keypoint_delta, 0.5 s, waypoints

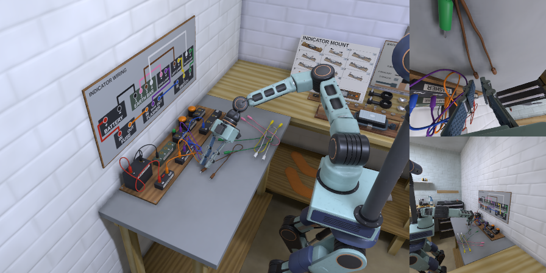R 9 968 1016, -51 68 -53, 72 -1 -69, 18. Base. Camera 1009, 0 63 77, 100 0 0

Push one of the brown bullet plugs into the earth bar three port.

R500519499500500501500500501 B500500500
